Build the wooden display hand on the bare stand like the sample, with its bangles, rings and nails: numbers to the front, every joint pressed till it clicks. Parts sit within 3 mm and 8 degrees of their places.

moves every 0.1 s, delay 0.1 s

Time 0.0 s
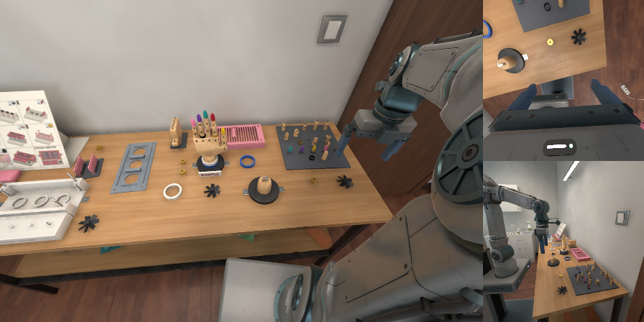C549 R579599339500600500599500490110e542521262

hold
R500498500
R500493500e500493500
R500487500e500486500
R500481500e500481500
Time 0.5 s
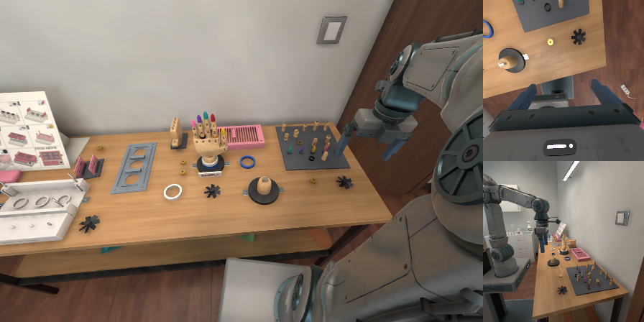C549 R579598339500600500599500490110e542522262

R500476500e500480499
R500474500e500479499
R500478500e500479500
R500479500e500479500
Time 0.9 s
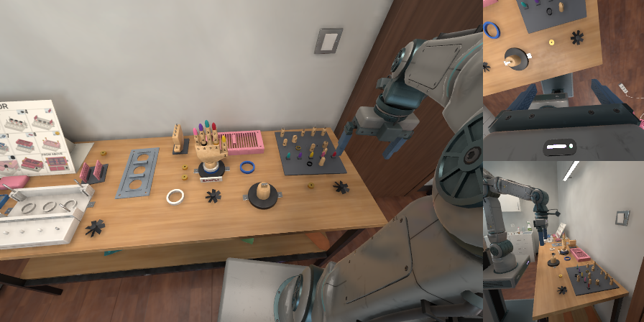C549 R579597339500600500599500490110e541522261

R500479500e500479500
R500479500e500479500
R500480500e500479500
R500481500e500479501
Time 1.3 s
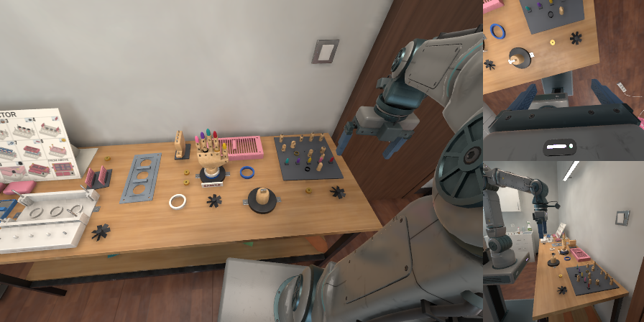C549 R579597339500600500599500490110e541522261

R500480500e500479500
R500479500e500479500
R500479500e500479500
R500479500e500479500
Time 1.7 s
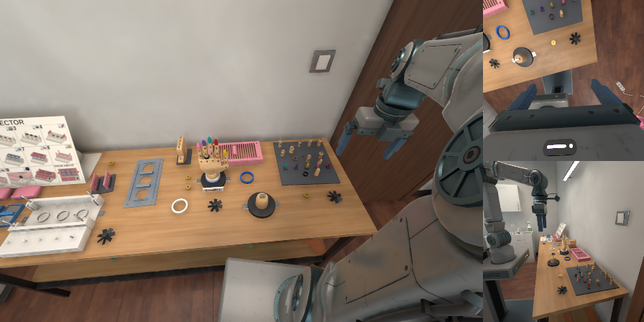C549 R579597339500600500599500490110e541522261

R500482500e500479501
R500487500e500480501
R500494500e501489501
hold
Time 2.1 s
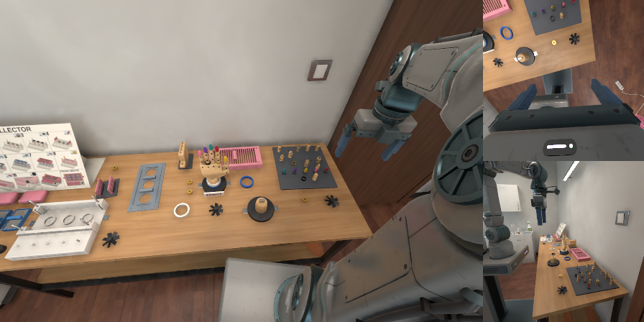C549 R579599339500600500599500490110e542522262

hold
hold
hold
hold
B494500494
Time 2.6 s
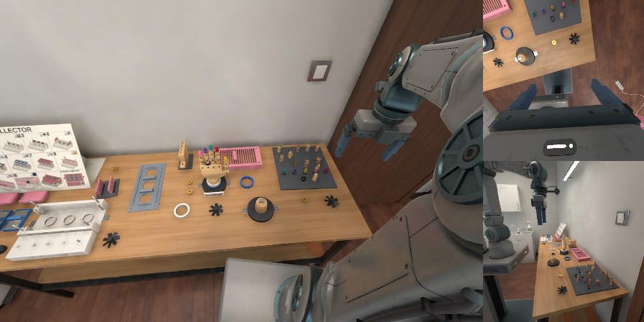C549 R579599339500600500599500490110e542521262

B482500480
B466501461
R501498496 B453502447
B447503441
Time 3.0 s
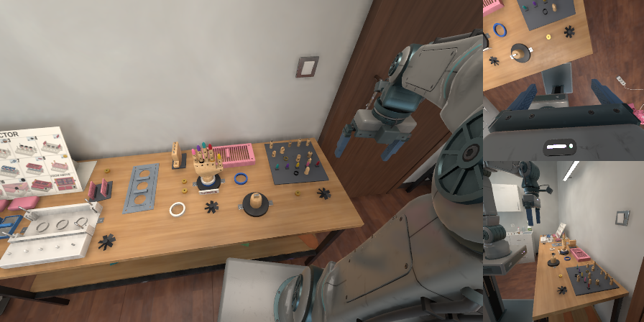C549 R579599339500600500599500490110e541521264

B448503442
R500500501 B454502450
B465501463
B481501480
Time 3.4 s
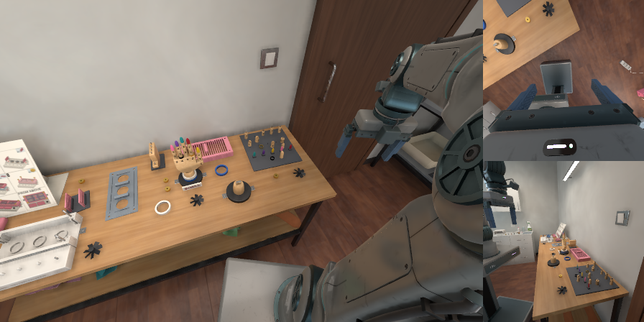C548 R579599339500600501599500490110e542521264

R499501502 B495500496
R499501503 B501500512
R499500502 B502500524
B501500534
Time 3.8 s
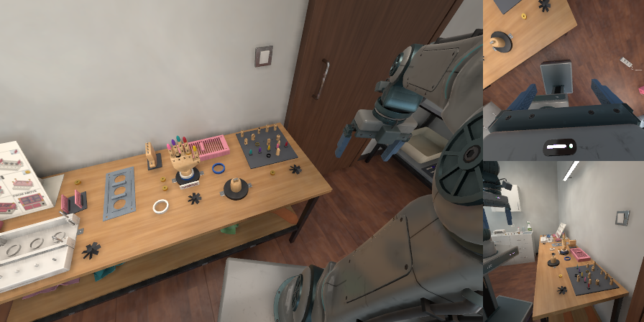C549 R579599339500600500599500490110e542521261

R499500500 B500500543
B500500552
B500501561
B500501567
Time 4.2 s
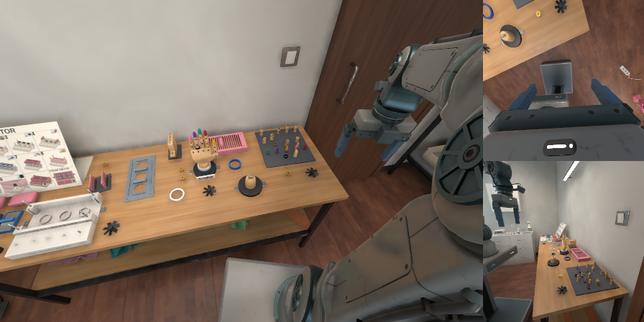C549 R579599339500600500599500490110e542521262

B500501572
B500501576
B501501579
R499500500 B501501580
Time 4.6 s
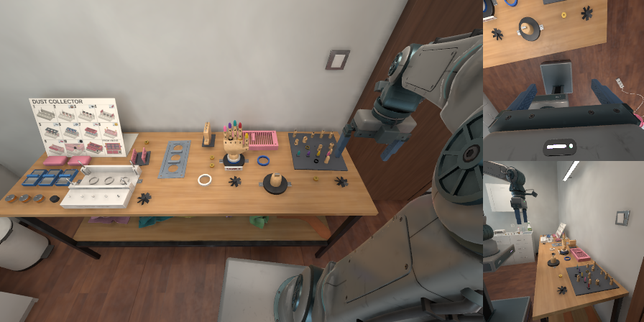C549 R579599339500600500599500490110e542521262

B500501579
B500501577
B500501573
B500501567
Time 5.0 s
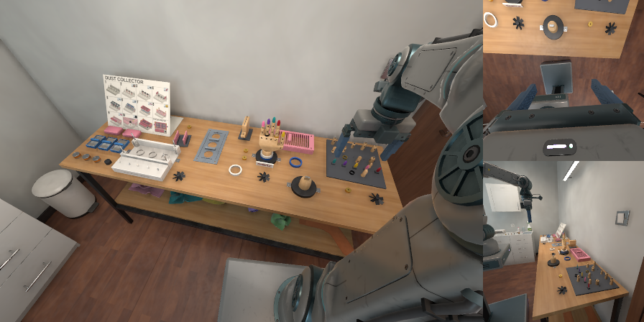C549 R578599340500600500599500490110e542521262

R501500500 B500501559
B500501551
B500501542
B500501532
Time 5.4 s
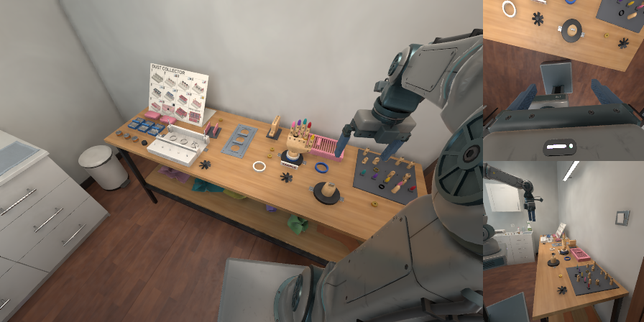C549 R579599339500600500599500490110e542521262

B500501521
R501500500 B500501509
B504501496
B515500480
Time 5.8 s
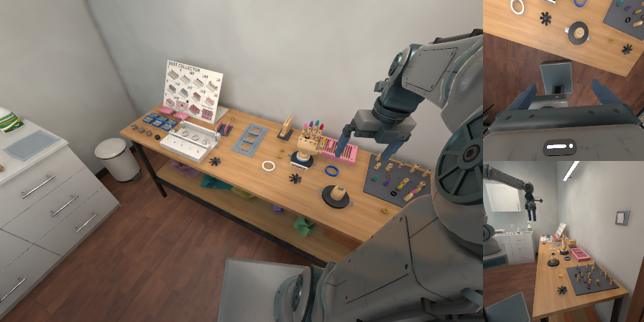C549 R579599339500600500599500490110e542521262

R501500501 B529499460
B542498441
B550497430
R501500500 B554496425
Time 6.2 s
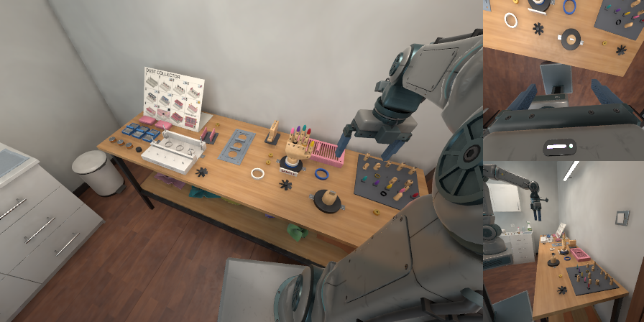C549 R579599339500600501599500490110e541521259

R501500500 B554495424
B551496431
B543497444
B531497459
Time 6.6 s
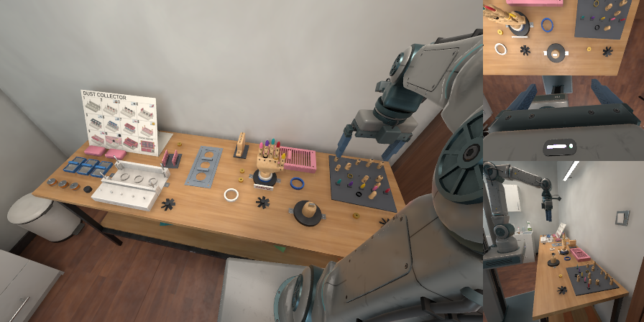C549 R579599339500600500599500490110e541521259

B518498475
R499499498
hold
hold
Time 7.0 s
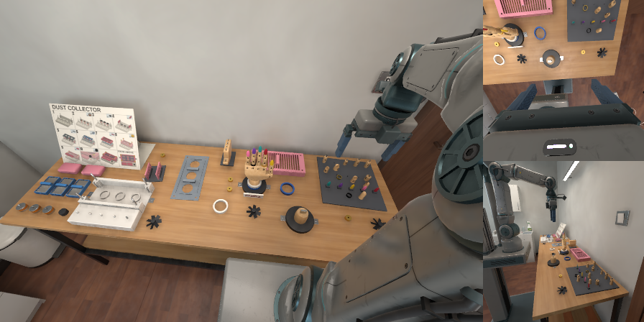C549 R579599339500600500599500490110e542521262

hold
hold
hold
hold
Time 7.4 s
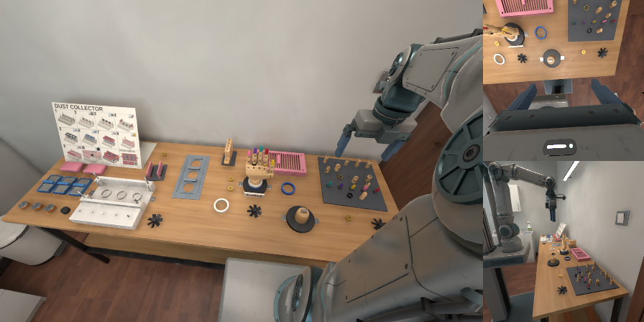C549 R579599339500600500599500490110e542521262

hold
R497505505500500500476 B500500500
R494511510499500500500
R490522516498499500500
R488532519497499500500
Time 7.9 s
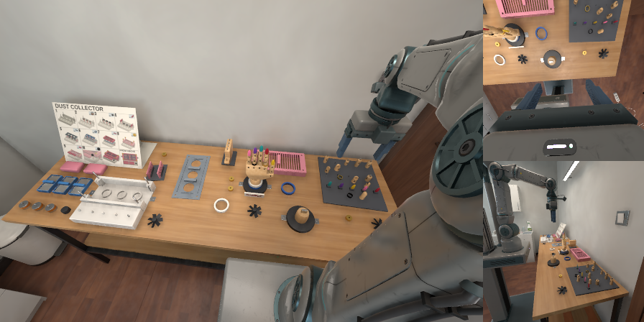C549 R578601342500600500599500490086e542521264

R487539521497499500500
R486542522497500501500
R486542522496499501500
R486542522496499500500
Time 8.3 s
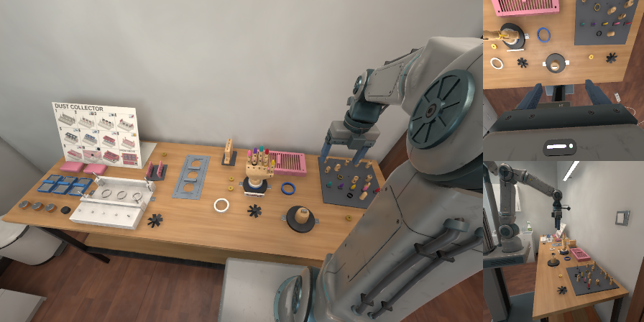C549 R572617350500600495600500491086e546523277

R487542522497499500500
R486542522497499500500
R486543522496499500500
R486543523496499501500
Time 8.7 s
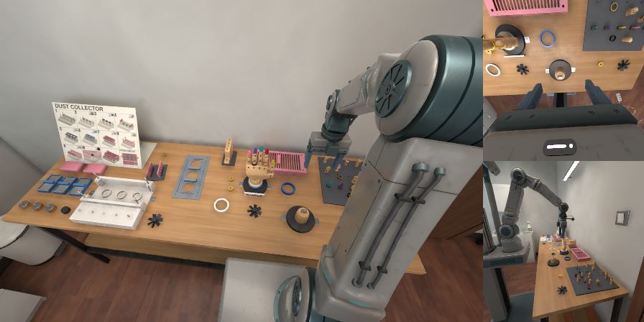C549 R566636360499599489600500492086e549529295

R487542522496499501500
R487542521497499500500
R487543520497499500500
R488544519497499500500
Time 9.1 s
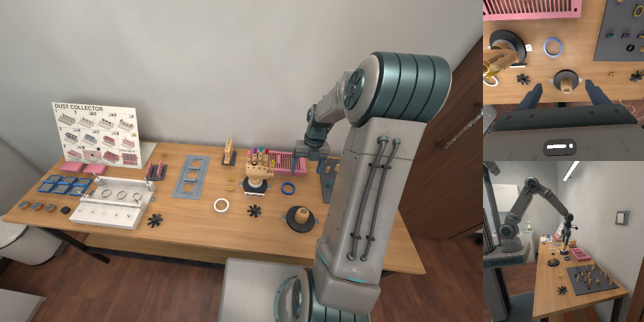C549 R560655370499598482600500494086e551539314

R490546517497499500500
R491546514496499500500
R494541509497500500500
R497534505498500500500
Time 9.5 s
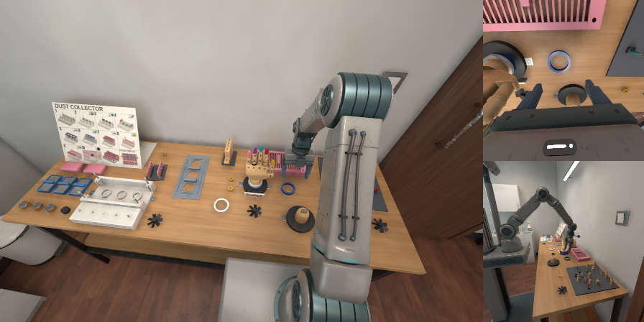C549 R555675377499597476600500495086e550554330

R498524502498499501500
R499517501
R500508501
R500502500500500500500
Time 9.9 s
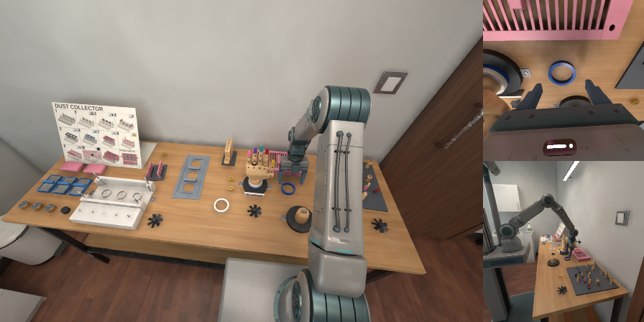C549 R554686378498596473600500496086e551563337

hold
hold
hold
R499510498
R498519497
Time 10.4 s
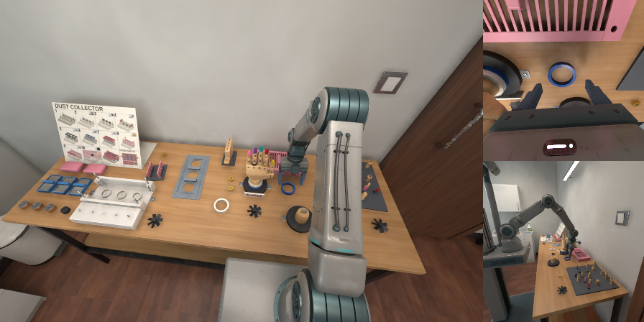C549 R554687379498596473600500496086e551563338

R498520498
R499514499
R500510500
R500507500
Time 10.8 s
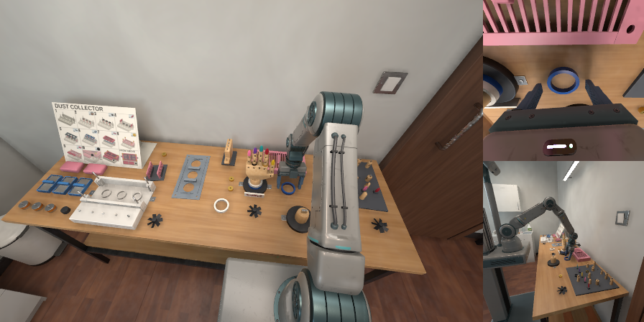C549 R553694378498596473600501496086e551568341

R500504500
hold
hold
hold
R500499500500500500460
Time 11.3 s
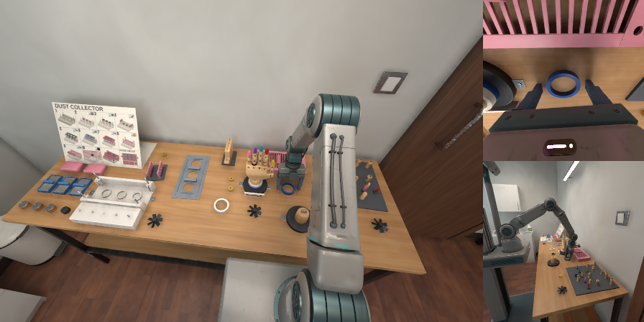C549 R553697378498596473600500496086e551569341

R500499500500500500460
R500500500500500500460
R500500500500500500490
R500498500500500500490
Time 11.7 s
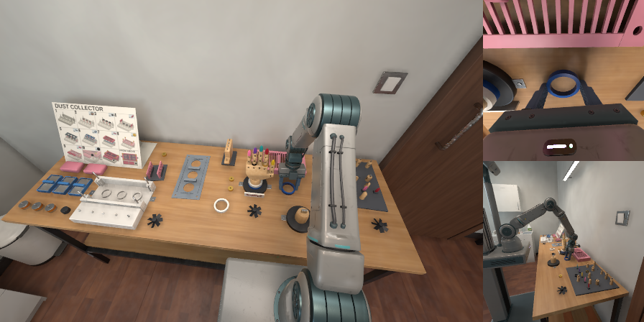C549 R553696378498596473600500496063e551569341

R500493500500500500490
R500489500
R500488500
R500491499
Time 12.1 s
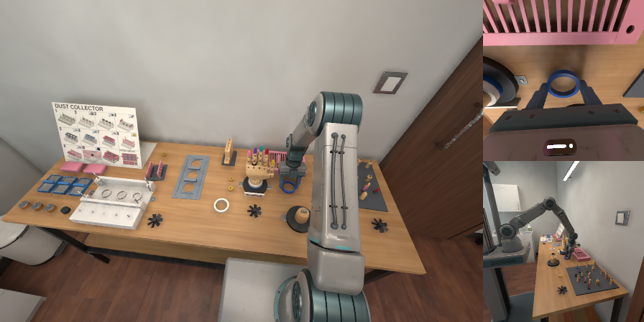C549 R553693378498596473600500496063e551567340

hold
hold
hold
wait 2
R501490499
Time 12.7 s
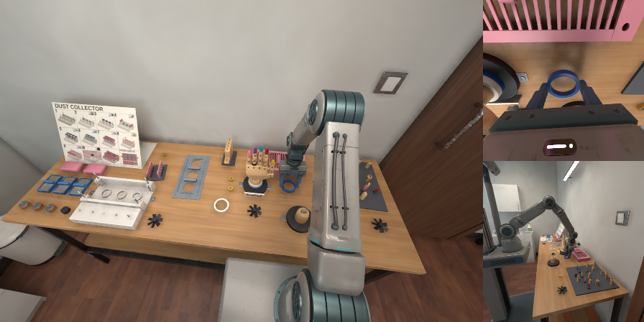C549 R553692378498596473600500496063e550566339

R501480495500501500500
R503472484
R505469471500502500500
R507471460500502500500
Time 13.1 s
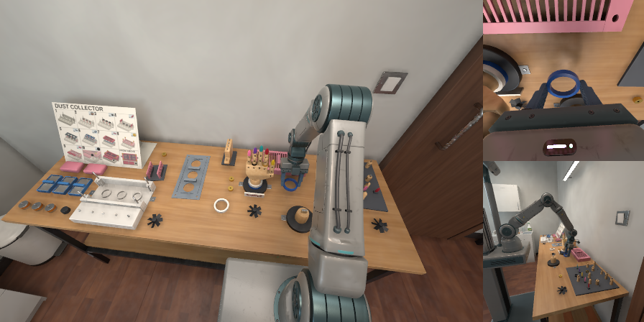C549 R554684375498596473600500495063e551559335

R508476453500502500500
R509478450499503500500
R509480451499503500500
R508489457500502500500
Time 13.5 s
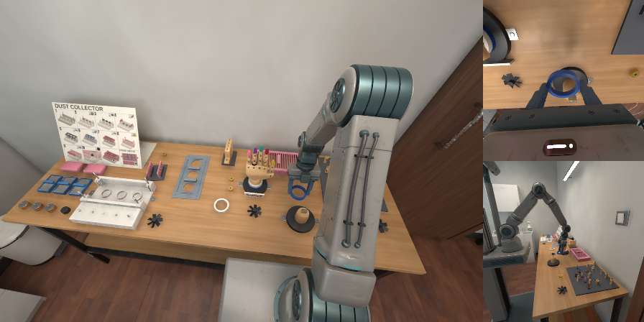C549 R557673355497597474600500491063e552544321

R506499465500502500500
R504508479
R502512491499501500500
R500509498
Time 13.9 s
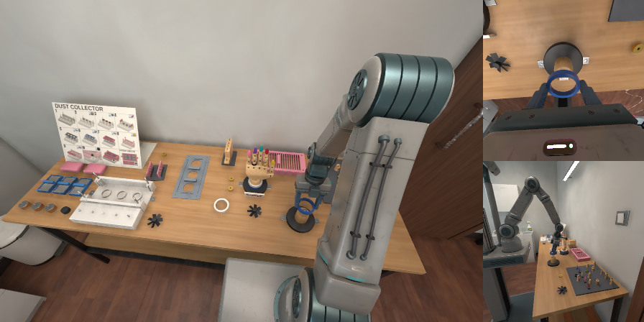C549 R560672341497597474599500488063e553538313

R500503500
hold
hold
hold
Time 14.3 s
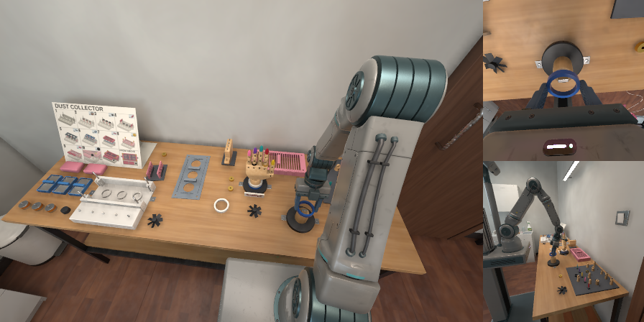C549 R560674340497596474599500488063e553540315

R500510500
R500521500
R500529501
R500531501
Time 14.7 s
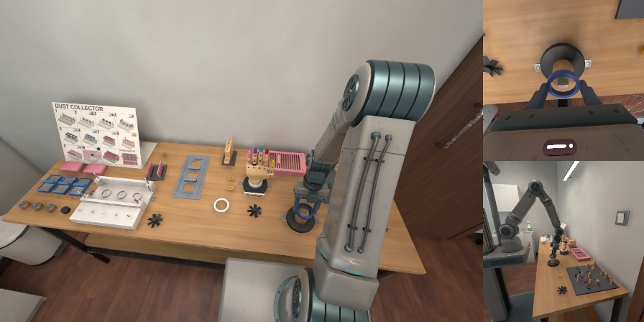C549 R560680340496596473599500488063e554543318

R500526500
R500520500
R500514499
R500510500
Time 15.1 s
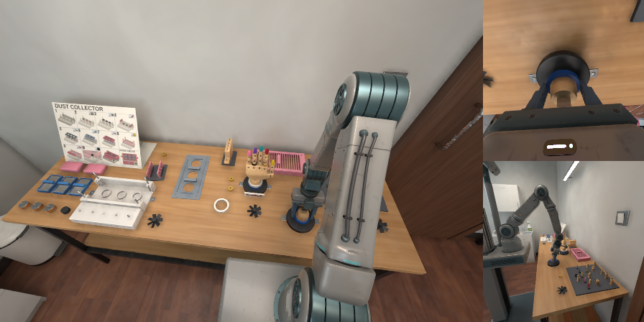C549 R560691340496596473599500488063e556550326

hold
R500501500
hold
hold
R500500500500500500523
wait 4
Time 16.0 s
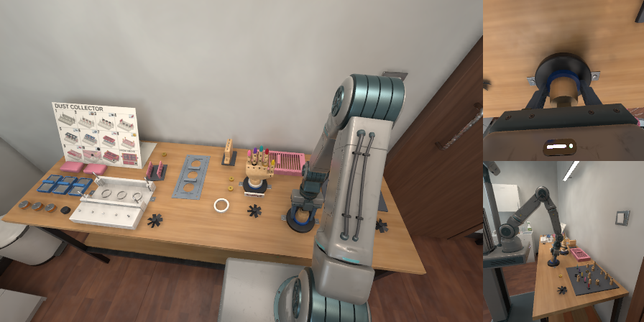C549 R560692340496596474599500488063e556552328

hold
hold
hold
R500498500
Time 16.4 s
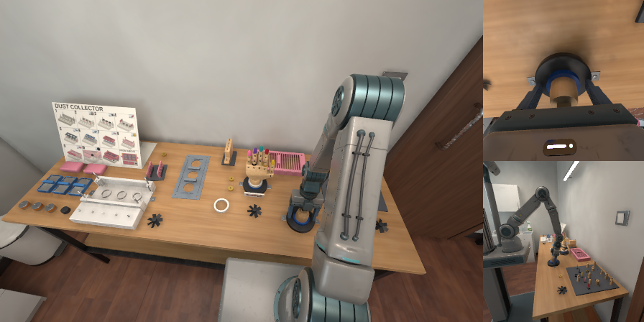C549 R560693340496596474599500488086e556552328

R500491500
R499481500
R496468500
R490460501500499500500
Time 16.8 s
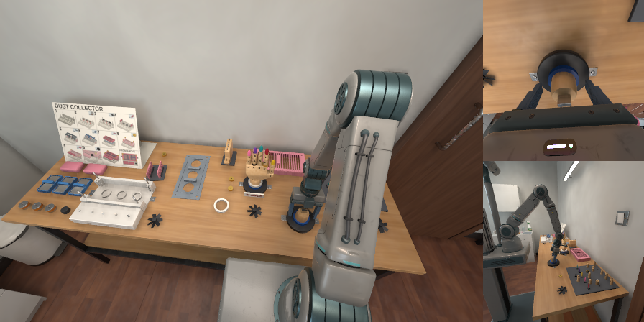C549 R560687340496596474599500488086e555549325

R480459503
R470463506500499500500
R459477508
R452491509499499500500
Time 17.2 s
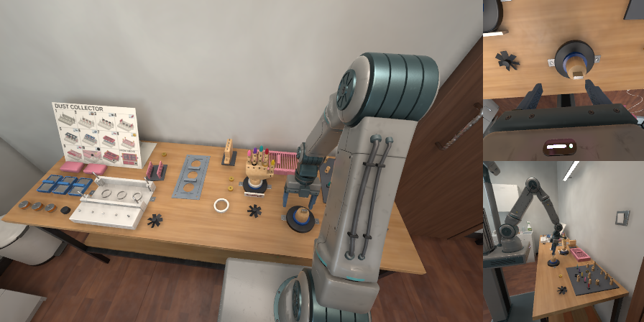C549 R550670342497597474599500489086e549538313

R450502510
R449508510500499501500
R449509509500499501500
R449509509500498500500
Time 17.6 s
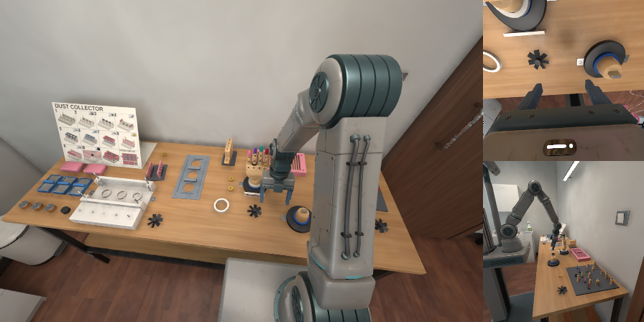C549 R527671346497596473600501491086e539539315

R449510510
R449510510500499500500
R450510510500499501500
R450510509500499501500
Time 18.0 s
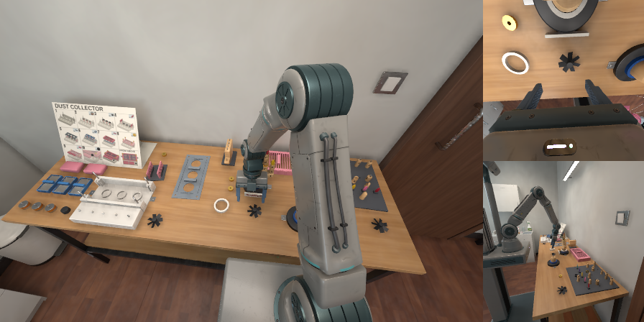C549 R505675350498596473600500493086e527545321

R450512509500499500500
R452514509500499500500
R459517508
R469518506501499501500
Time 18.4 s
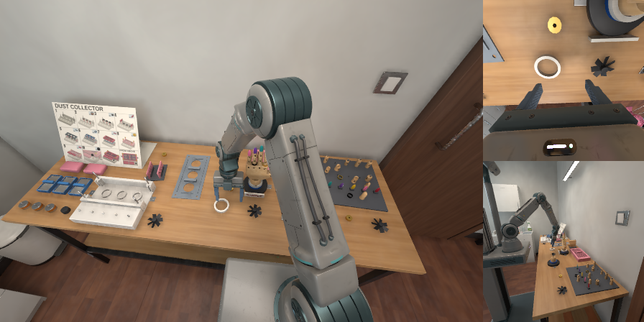C549 R484681354498596472600500494086e516553326

R482517503
R492514502500499500500
R498508501
R500503500
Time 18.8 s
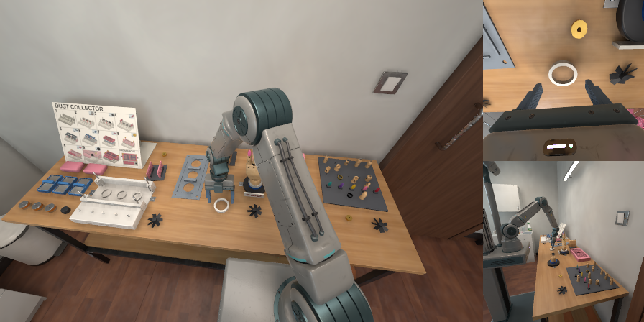C549 R477688355499596472600500496086e509560330

hold
hold
hold
R501509500
R501517499
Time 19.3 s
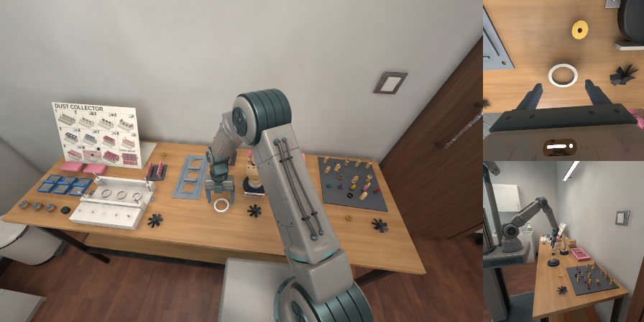C549 R477688355499596472600500496086e509560330

R500518499
R500513500
R500509500
R500506500
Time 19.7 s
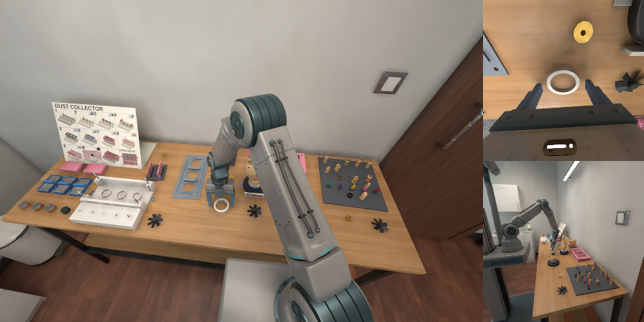C549 R477695355499596472600500496086e507565333

R500503500
hold
hold
R500500500500500500460
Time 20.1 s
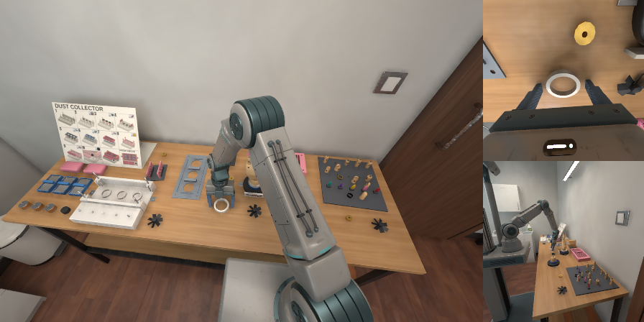C549 R477696355499596472600500496086e507566333

R500500500500500500460
R500500500500500500460
R500500500500500500490
R500499500500500500490
R500495500500500500490
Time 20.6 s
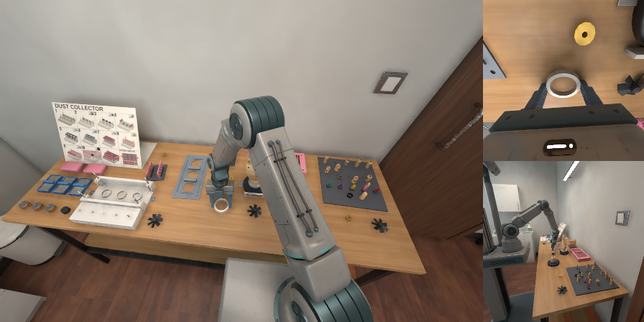C549 R477696355499596472600500496065e507566333

R501490500
R501488500
R500489500
R500494500
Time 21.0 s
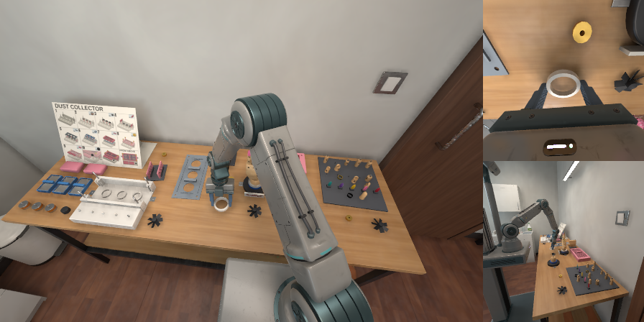C549 R477693355499596473600500496065e508564332

R500498500
hold
hold
hold
R503491499
